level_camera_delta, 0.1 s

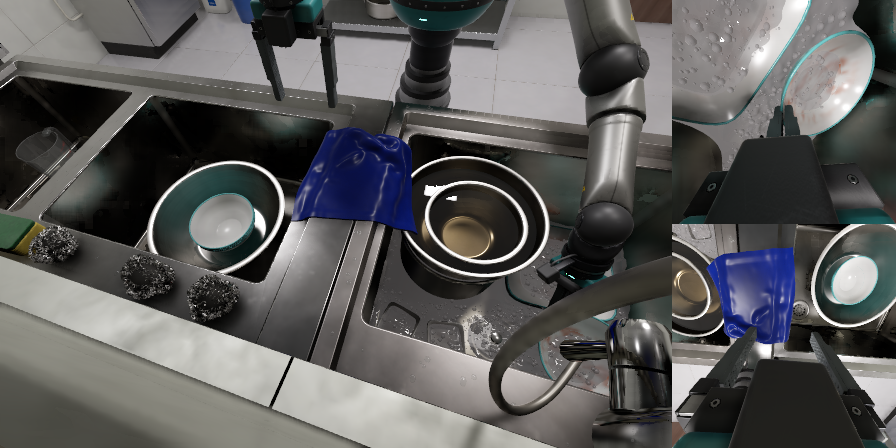R -77 307 428, 0 100 0, -95 0 30, 80. L 371 659 151, -5 90 -44, 45 -37 -81, 2. Camera 727, -8 85 52, 100 9 0

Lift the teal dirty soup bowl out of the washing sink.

R500500500 L506477515498501499498
